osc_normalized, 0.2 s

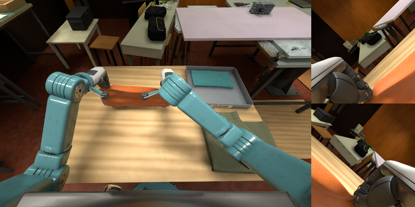R 532 -42 897, 28 -1 -96, 96 -4 28, 0, tips 15 38 125, 22 48 125, 5 47 125. L 542 217 897, 28 -1 -96, -96 4 -28, 0, tips 13 -42 125, 21 -46 124, 7 -52 126. Base. Head 0 55. Camera 160 0 1302, 57 0 -82, 0 -100 0

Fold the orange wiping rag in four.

[-0.054, -0.001, -0.083, -0.002, -0.052, 0.000, 1.00, 0.000, 0.000, 0.000, 0.000, 0.000, 0.000, 0.000, 0.000, 0.000, -0.050, 0.005, -0.088, 0.000, -0.057, -0.001, 1.00, 0.000, 0.000, 0.000, 0.000, 0.000, 0.000, 0.000, 0.000, 0.000, 0.000, 0.000, 0.000, 0.000, 0.000]
